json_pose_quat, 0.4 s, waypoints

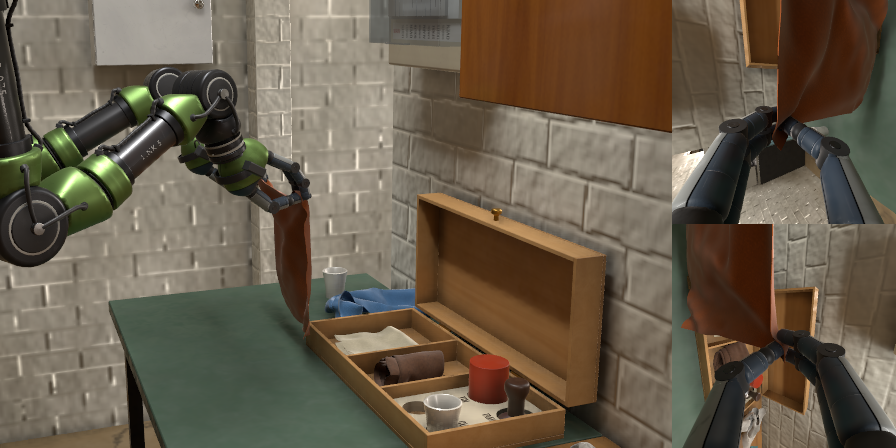R 541 -20 310, 85 23 -47, 46 13 88, 0, tips 0 -5 145, 12 1 147, -12 2 147. L 539 209 298, 85 -23 -47, -46 12 -88, 0, tips 0 2 145, 12 -3 146, -12 -4 148. Base. Camera 101 -1365 586, 34 91 -23, 94 -35 0
{"right": {"position": [0.541, -0.020, 0.310], "rotation": [0.311, 0.520, 0.683, 0.408], "gripper": 0.000, "thumb": [0.000, -0.005, 0.145], "index": [0.012, 0.001, 0.147], "middle": [-0.012, 0.002, 0.147]}, "left": {"position": [0.539, 0.209, 0.298], "rotation": [0.313, -0.523, 0.680, -0.407], "gripper": 0.000, "thumb": [0.000, 0.002, 0.145], "index": [0.012, -0.003, 0.146], "middle": [-0.012, -0.004, 0.148]}, "base": [0.000, 0.000, 0.000]}

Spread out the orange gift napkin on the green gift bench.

{"right": {"position": [0.528, -0.026, 0.270], "rotation": [0.312, 0.519, 0.683, 0.408], "thumb": [0.000, 0.019, 0.131], "index": [0.012, -0.019, 0.135], "middle": [-0.012, -0.019, 0.135]}, "left": {"position": [0.529, 0.212, 0.258], "rotation": [0.316, -0.525, 0.678, -0.406], "thumb": [0.000, -0.021, 0.130], "index": [0.012, 0.014, 0.137], "middle": [-0.012, 0.019, 0.135]}}
